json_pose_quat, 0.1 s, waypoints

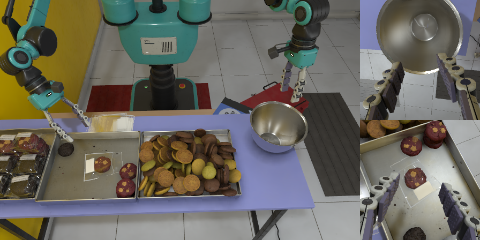R 722 -246 180, 34 48 -81, 82 -57 0, 60. L 645 442 252, 16 6 -99, -96 -22 -17, 50. Camera 1241 66 863, -62 2 -78, 3 100 0
{"right": {"position": [0.722, -0.246, 0.180], "rotation": [0.144, -0.843, -0.438, -0.276], "gripper": 0.060}, "left": {"position": [0.645, 0.442, 0.252], "rotation": [0.075, -0.779, 0.621, -0.042], "gripper": 0.050}}

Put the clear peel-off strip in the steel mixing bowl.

{"done": true}
